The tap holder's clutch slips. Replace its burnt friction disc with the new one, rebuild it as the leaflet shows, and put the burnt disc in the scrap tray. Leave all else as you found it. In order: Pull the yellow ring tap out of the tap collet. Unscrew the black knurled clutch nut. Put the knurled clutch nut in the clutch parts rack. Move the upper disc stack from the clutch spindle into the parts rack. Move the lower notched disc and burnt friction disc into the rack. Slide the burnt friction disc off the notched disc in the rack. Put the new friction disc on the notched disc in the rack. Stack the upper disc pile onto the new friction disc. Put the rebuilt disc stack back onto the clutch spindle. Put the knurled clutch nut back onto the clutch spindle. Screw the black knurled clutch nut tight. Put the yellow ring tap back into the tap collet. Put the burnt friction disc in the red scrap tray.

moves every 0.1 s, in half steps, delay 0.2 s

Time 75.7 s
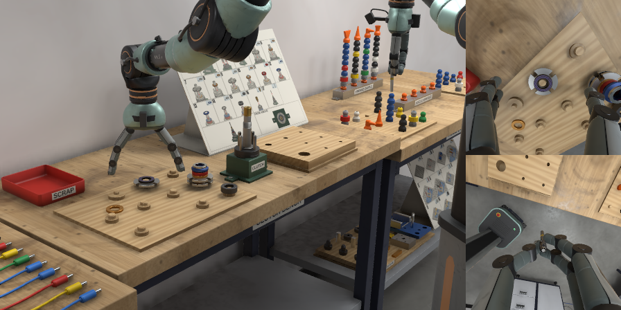C519 R601585652501600501536499593000t500492645i512508647m488500645e627549579 L455629596500600500600500507126t500572646i512429647m488429647e499545534

L502490496t500493500i500511500m500511500
L502488496t500494500i500511500m500511500
L502488496t500495500i500511500m500511500
L503492499500498500500t500494499i500511498m500511498
L503496499500496500500t500493500i500511494m500511494
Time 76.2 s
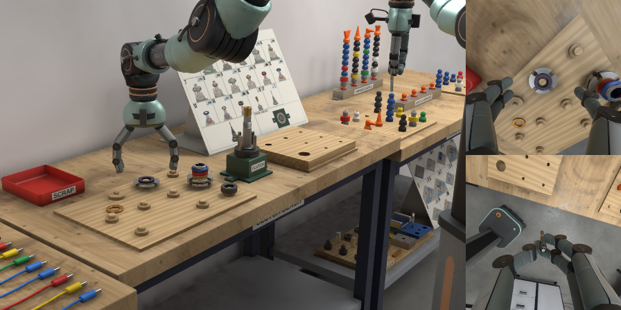C519 R601585652501600501536499593000t500492645i512508647m488500645e627549579 L455627596500600500600500507092t500557646i512448647m488447647e498545533

L503500499t500492500i500512489m500512489
L502506496500498500500t500491499i500513486m500513486
L501510498500496500500t500491495i500507491m500507491
L503512499502496501500t500491492i500503494m500504494
L503512499t500491489i500501498m500502498
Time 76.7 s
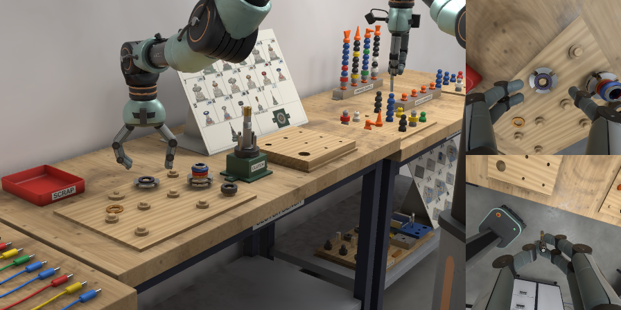C519 R601585652501600501536499593000t500492645i512508647m488500645e627549579 L455628596500600500599500510062t500546645i512467634m488467634e498545534

L501510498500498500500t500489490i500500499m500500499
L501508498t500488497i500506497m500506497
L501506498t500501499i500501499m500501499
L503502499t500501496
L503500499t500501496i500499501
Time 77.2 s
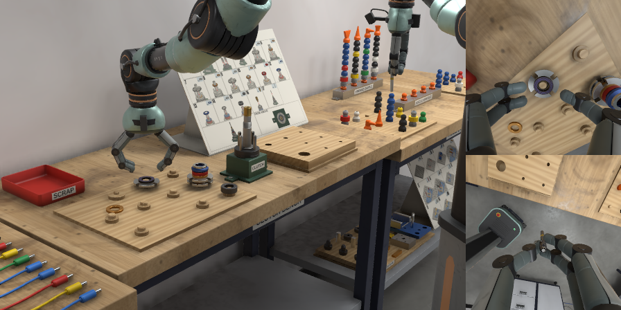C519 R601585652501600501536499593000t500492645i512508647m488500645e627549579 L455632596500600500599500512041t500530634i512471630m488471630e499544536

Lt500495498i500505499m500504499
Lt500501501i500499501m500499501
Lt500497498i500501500m500501500
Lt500502499i500497501m500497501
L502498496t500501499
L504504497
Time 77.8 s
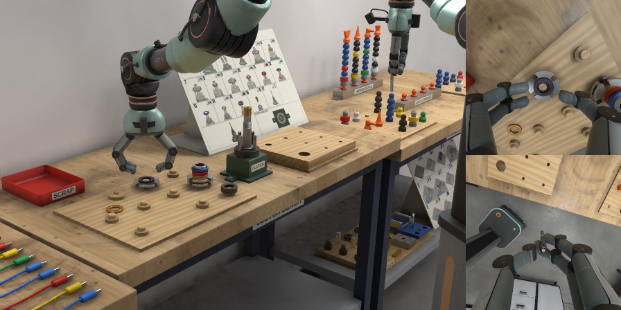C519 R601585652501600501536499593000t500492645i512508647m488500645e627549579 L455633596500600500599500512041t500530629i512472630m488471630e499544537

L504510497
L504512497
L504514497
L504514497
L504510497
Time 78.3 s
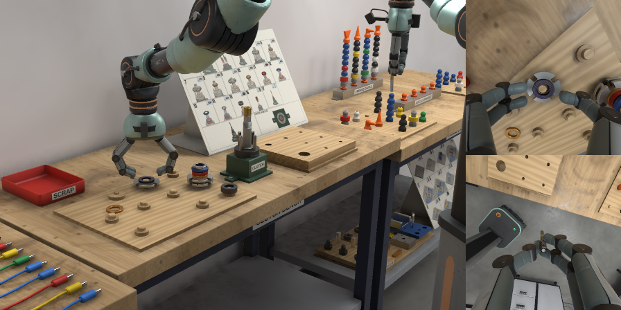C519 R601585652501600501536499593000t500492645i512508647m488500645e627549579 L455636596500600500599500512044t500531630i512470631m488470631e499542539

L504504497
hold
L501496498
hold
hold
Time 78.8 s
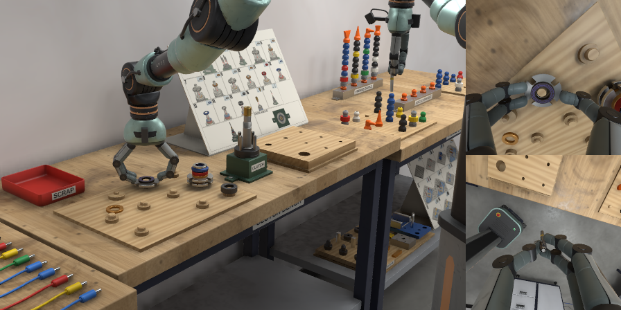C519 R601585652501600501536499593000t500492645i512508647m488500645e627549579 L456638596500600500599500512044t500531630i512470631m488470631e499541541

Lt500494500i500504500m500504500
Lt500493500i500505500m500505500
Li500505500m500505500
Li500505500m500505500
Lt500498500i500505500m500505500
Li500505500m500505500
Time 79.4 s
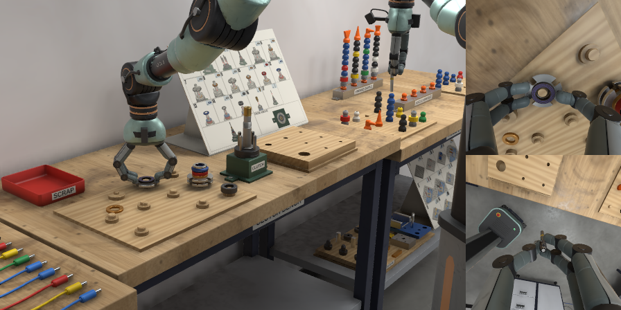C519 R601585652501600501536499593000t500492645i512508647m488500645e627549579 L455638596500600500599500512033t500525630i512475631m488474630e499541541

Lt500498500i500505500m500505500
Lt500499500i500502500m500505500
Lt500502500i500499500m500502500
L504498497t500499499i500502499m500501499
Lt500498499m500501499
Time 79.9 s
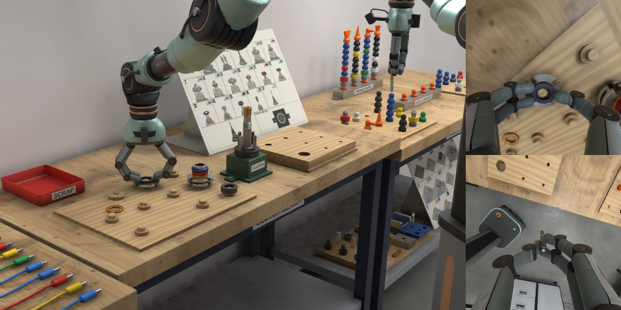C519 R601585652501600501536499593000t500492645i512508647m488500645e627549579 L455638596500600500599500512027t500524630i512479631m488480631e499541541

L504490497t500498499m500500499
L504484497t500497499i500503499m500502499
L502480496
L501476498
L504472497
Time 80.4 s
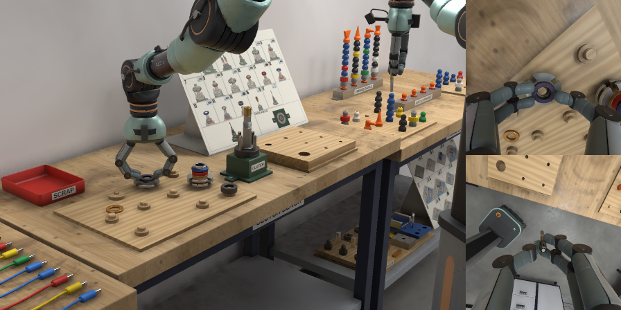C519 R601585652501600501536499593000t500492645i512508647m488500645e627549579 L455636596500600500599500512027t500524629i512480631m488480630e499543538

L507472495
L515478485
L528488474
L545498459
L560502448t500497499
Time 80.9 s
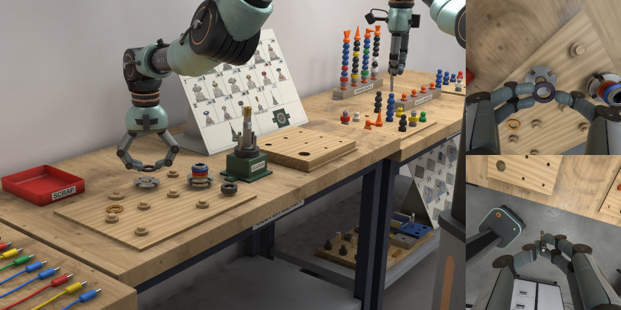C519 R601585652501600501536499593000t500492645i512508647m488500645e627549579 L459631593500600500599500512027t500524630i512480631m488480630e500548529

L557504449i500503499
L543504462t500496498m500503499
L526510478i500504499
L512514491
L504510497
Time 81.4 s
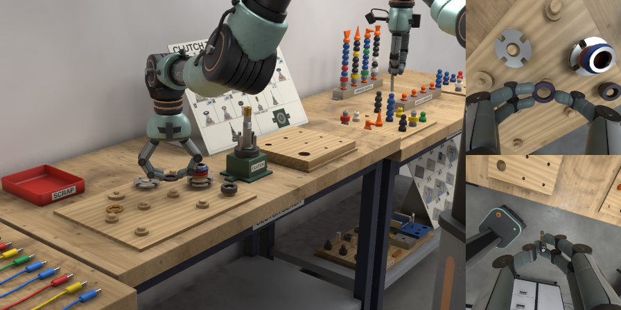C519 R601585652500600501536499593000t500492645i512508647m488500645e627549580 L471632583500600500599500512027t500524630i512480631m488480630e506554514

L503502499
hold
hold
L502504496
L502510496
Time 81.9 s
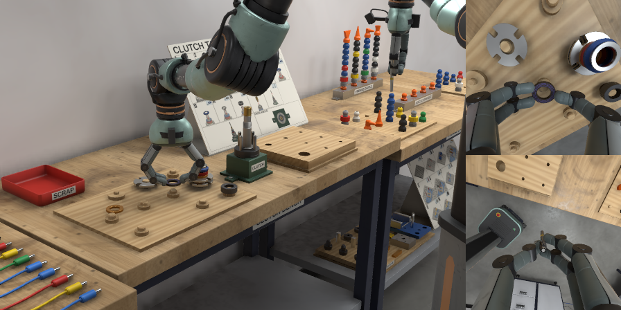C519 R601585652501600501536499593000t500492645i512508647m488500645e627549580 L471634582500600500599500512027t500524630i512480631m488480630e506554514

L503514499
L503514499
L503514499
L501512498
hold
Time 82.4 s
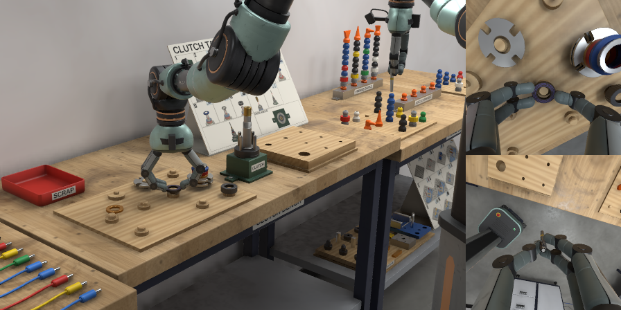C519 R601585652501600501536499593000t500492645i512508647m488500645e627549580 L471638582500600500599500512027t500524630i512480631m488480630e507554516

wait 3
L501500498
hold
hold
L501498498t500498499i500502499m500501499
Lt500500501i500501500m500501500
L501496498t500502500i500498500m500498500
